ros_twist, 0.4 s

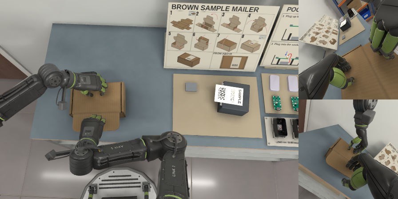R 361 22 117, 9 -1 -100, 100 -1 9, 37, tips 15 21 124, 21 73 125, 4 73 125, -13 73 122, -27 76 109. L 517 18 100, 0 -1 -100, -17 99 -1, 26, tips 16 -26 125, 21 -67 126, 4 -67 125, -12 -68 121, -27 -70 109. Base. Camera 187 -185 1014, 31 -1 -95, -4 -100 0

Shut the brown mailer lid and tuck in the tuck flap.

right_twist: {linear: {x: -0.006, y: -0.006, z: -0.060}, angular: {x: 0.00, y: -0.02, z: 0.02}}
right_gripper: {position: 0.037}
right_thumb: {thumb_x: 0.000, thumb_y: 0.000, thumb_z: 0.000}
right_index: {index_x: 0.000, index_y: 0.000, index_z: 0.000}
right_middle: {middle_x: 0.000, middle_y: 0.000, middle_z: 0.000}
right_ring: {ring_x: 0.000, ring_y: 0.000, ring_z: 0.000}
right_little: {little_x: 0.000, little_y: 0.000, little_z: 0.000}
left_twist: {linear: {x: 0.000, y: 0.000, z: 0.000}, angular: {x: 0.00, y: 0.00, z: 0.00}}
left_gripper: {position: 0.029}
left_thumb: {thumb_x: -0.002, thumb_y: 0.000, thumb_z: -0.003}
left_index: {index_x: 0.000, index_y: 0.000, index_z: 0.000}
left_middle: {middle_x: 0.000, middle_y: 0.000, middle_z: 0.000}
left_ring: {ring_x: 0.000, ring_y: 0.000, ring_z: 0.000}
left_little: {little_x: 0.000, little_y: 0.000, little_z: 0.000}
cmd_vel: {linear: {x: 0.000, y: 0.000}, angular: {z: 0.000}}
